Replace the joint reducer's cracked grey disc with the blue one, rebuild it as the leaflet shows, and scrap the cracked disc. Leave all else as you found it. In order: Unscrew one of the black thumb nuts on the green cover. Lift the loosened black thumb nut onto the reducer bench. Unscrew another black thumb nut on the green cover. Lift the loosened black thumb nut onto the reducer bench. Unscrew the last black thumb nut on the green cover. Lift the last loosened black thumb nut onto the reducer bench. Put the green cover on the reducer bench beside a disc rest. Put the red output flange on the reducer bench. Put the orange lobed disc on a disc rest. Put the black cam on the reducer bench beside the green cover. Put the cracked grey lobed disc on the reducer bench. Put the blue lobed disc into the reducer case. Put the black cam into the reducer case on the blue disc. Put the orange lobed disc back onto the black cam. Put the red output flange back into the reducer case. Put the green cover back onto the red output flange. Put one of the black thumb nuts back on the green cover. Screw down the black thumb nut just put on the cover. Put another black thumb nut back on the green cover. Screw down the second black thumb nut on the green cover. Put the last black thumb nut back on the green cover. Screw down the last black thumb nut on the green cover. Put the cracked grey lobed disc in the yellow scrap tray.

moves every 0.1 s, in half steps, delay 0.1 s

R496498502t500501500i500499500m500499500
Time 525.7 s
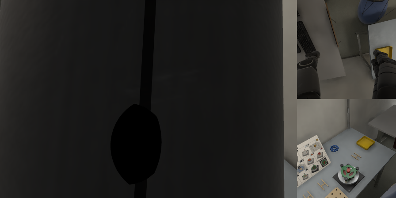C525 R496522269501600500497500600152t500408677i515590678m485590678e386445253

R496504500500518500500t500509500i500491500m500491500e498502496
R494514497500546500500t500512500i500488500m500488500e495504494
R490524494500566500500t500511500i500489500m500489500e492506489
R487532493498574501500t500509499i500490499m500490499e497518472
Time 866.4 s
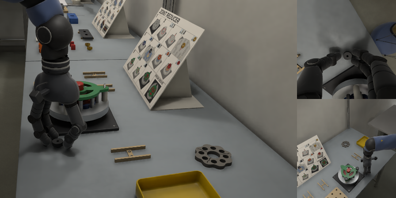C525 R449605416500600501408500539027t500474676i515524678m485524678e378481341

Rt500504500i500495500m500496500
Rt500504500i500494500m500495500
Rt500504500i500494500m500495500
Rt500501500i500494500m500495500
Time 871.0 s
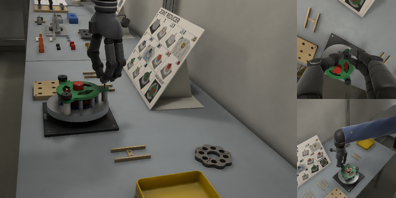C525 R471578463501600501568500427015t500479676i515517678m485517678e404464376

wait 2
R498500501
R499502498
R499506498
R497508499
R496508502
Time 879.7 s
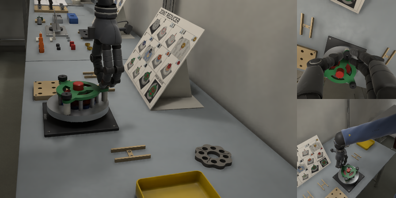C525 R471582463501600501541500409016t500480676i515519678m485518678e398455385

R500496500500598500500m500493497
R500498500500596500500
R500498500500598500500
R500496500500598500500
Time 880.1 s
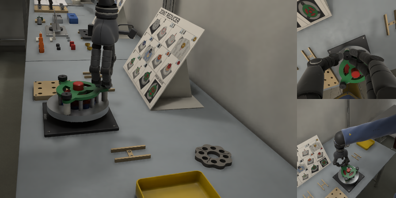C525 R472582463501600501467501405016t500479676i515518678m485518677e402460381

R502496499498596501500
R500498500498596501500
R499498498500598500500
R500496496500596500500
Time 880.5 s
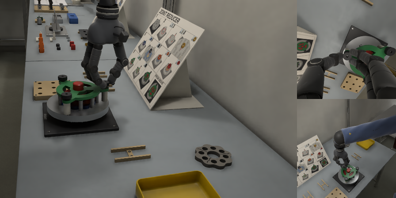C525 R472582463500600501412501453016t500480676i515518678m485518677e405464377

R499496498500596500500
R499496498500594500500
R498496496500594500500
R498496496498594501500
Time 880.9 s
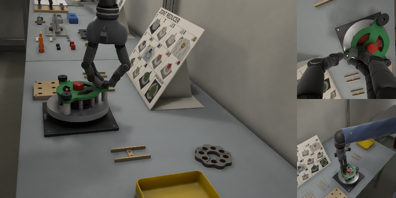C525 R472582462501600501403500524016t500480676i515518678m485519678e408469374

R496496497498592501500e506508499
R496496497499588498500
R496496497499588498500
R496496497500590500500
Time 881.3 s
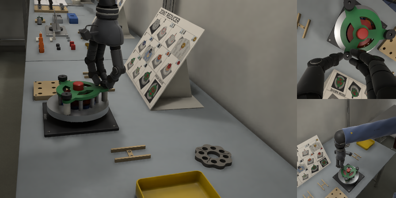C525 R472582462501600501441500581016t500480676i515519678m485519678e409471372

R496498497500590500500
R496498500500594500500
R496496500500594500500
R496496500500594500500
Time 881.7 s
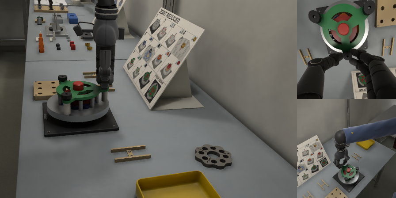C525 R472582461501600501507499600016t500481676i515519678m485519677e411475370

R496498500500592500500
R496496500500592500500
R496496502500592500500
R496498502500594500500
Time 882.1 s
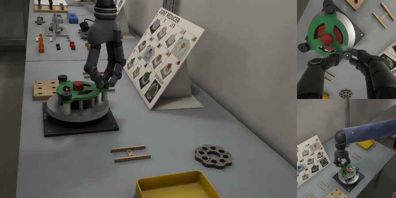C525 R471582462501600501571499570016t500480676i515519678m485518677e413478369

R496496502500592500500
R496496502500592500500m500494498
R496498502500568500500t500504499i500496499m500497499
R498496501500530500500t500499500i500501500m500501500e497494504
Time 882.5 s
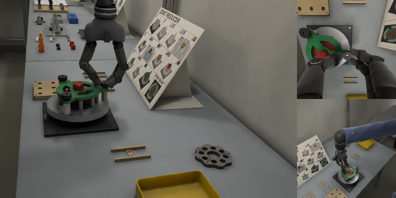C525 R471582462501600500599499510016t500480676i515518678m485518677e415480368

Rt500498500i500502500m500502500
Rt500498500i500503500m500503500
R497498499t500498500i500503500m500503500
hold
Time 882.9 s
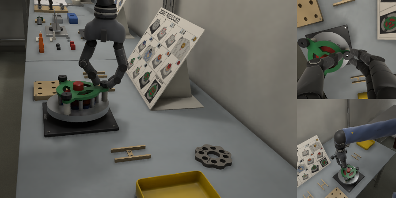C525 R471582462501600500600499503021t500477676i515521678m485520677e414479369

R496498502500498500500
R496496502500476500500t500499500i500501500m500502500e482470514
R497496499500440500500t500499500i500501500e470454520
R495492498500416500500t500499500i500501500
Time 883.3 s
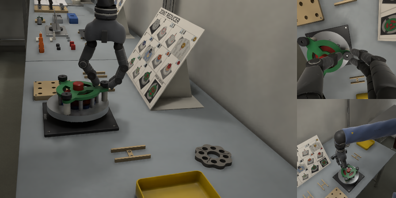C525 R471583462500600500598500517025t500476677i515523678m485523678e410472372

R496496497500410500500t500499500i500501500
R501498497502408499500
R499498498502410499500
R497496499500412500500e502502499
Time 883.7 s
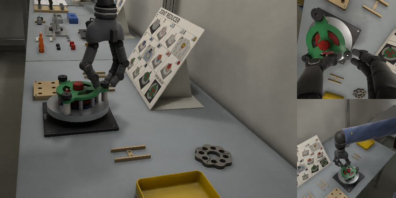C525 R471582461501600501565499576026t500475677i515524678m485523678e408469373

R498496501499412498500
R500498500500410500500
R500496500500408500500
R501496502500408500500
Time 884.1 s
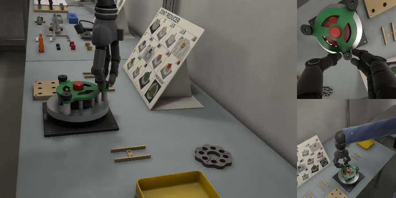C525 R471582461500600501502499600027t500475677i515524678m485523678e406467374

R500496500499408498500
R500496500499408498500
R499496503500406500500
R497498504500406500500
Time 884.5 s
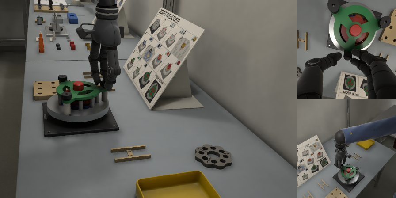C525 R472582461501600500436500577027t500475677i515524678m485523678e404463378

R499498503500404500500
R499496503502404499500
R496496502502402499500
R496496502500402500500e486478521
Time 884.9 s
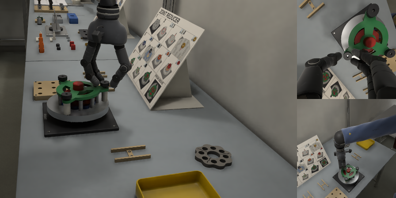C525 R472582462500600501401500514027t500475677i515524678m485523678e401459381

R497496504500402500500
R497496504500404500500
R496496502502402499500
R494498501502402499500
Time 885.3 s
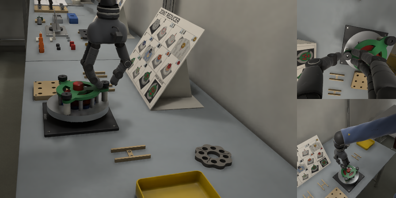C525 R472582463500600500418500442027t500475677i515524678m485524678e398454387

R494498501500404500500
R495496503500404500500
R496496502502404499500e485480524
R496496500502406499500
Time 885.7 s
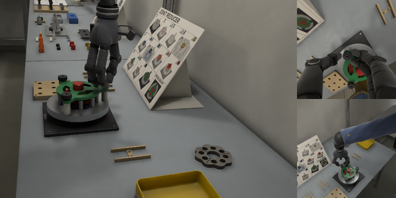C525 R472582463500600500479500402027t500475677i515524678m485523678e394449392

R495496498501408497500e491488514
R496496500500408500500e499498503
R496496500500406500500t500503500i500497500m500498500e504504498
R497498499500406500500t500505500i500495500m500496500e503504496
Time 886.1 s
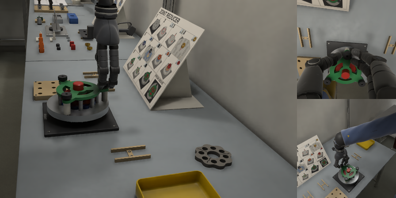C525 R471582463500600500549500413027t500475677i515524678m485523678e392447394

R495496498500408500500e503502496
R496496500500434500500t500505500i500495500m500496500e507506492
Rt500499500i500499500m500496501e513514482
R498498501500516500500t500501499m500501500e527530466
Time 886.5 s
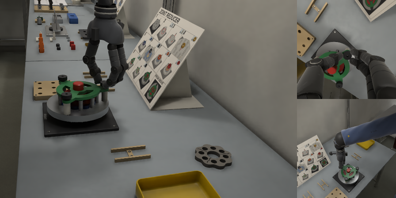C525 R471582463501600500588500453018t500479677i515520679m485520678e393448393

R498498501500552500500t500505498i500496498m500498499
R498498501500570500500t500509497i500493498m500495498
R499496503500582500500t500511497i500493498m500494498
R501496502500592500500i500493498
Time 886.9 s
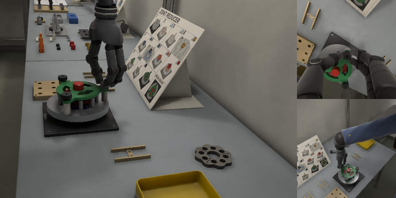C525 R471582463501600501562500422017t500480676i515519678m485518677e397453387

R501496502500596500500
R500496500499598498500i500493497m500495498
R500496500497598499500t500510496
R502496499498598501500
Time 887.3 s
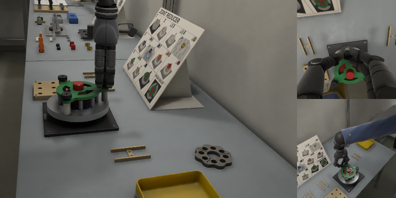C525 R471582463501600501493501400016t500480677i515519678m485518677e401458383

R502496499500598500500
R501496497500596500500
R501496497500596500500
R499496498498598501500
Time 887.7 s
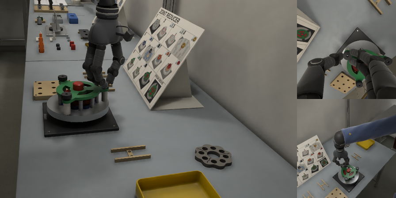C525 R472582463500600501427501431016t500480676i515519678m485518677e404463378

R498496496498598501500
R498496496499596498500
R497496495499594498500
R497496495498594501500
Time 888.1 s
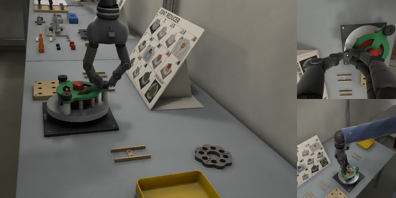C525 R472582462501600501400501499016t500481676i515519678m485518677e407467375

R496496497498592501500
R496496497500592500500e509516491
R494496497500590500500e503510494
R494496497500588500500
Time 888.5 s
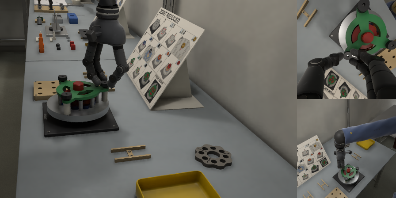C525 R472582462501600501423500564016t500481676i515520678m485519677e408470373

R495496498500588500500
R495496498500590500500
R493496499500592500500
R494496501500594500500
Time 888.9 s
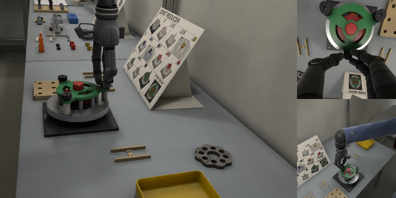C525 R472582461501600501481500598016t500481676i515520678m485519677e410474371

R494496501501594502500
R494496501501594502500
R495496503500592500500
R495496503498592501500
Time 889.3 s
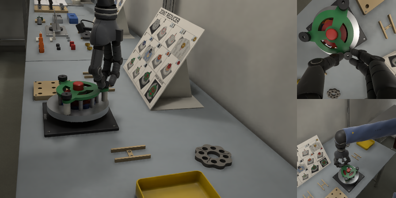C525 R471582461501600501551499586016t500481676i515520678m485519677e412477369

R495496503500594500500
R497496504500592500500
R497496504500594500500
R497496504500582500500t500505498i500495499m500496499
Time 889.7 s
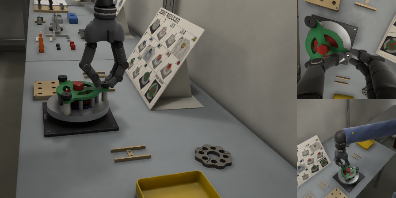C525 R471582462501600500595499532016t500481676i515520678m485518677e414479369

R499496503500544500500t500501500i500499500m500499500e501502497
R498496501t500499500i500501500m500501500e495490503
Rt500498500i500503500m500503500
Rt500497500i500504500m500504500
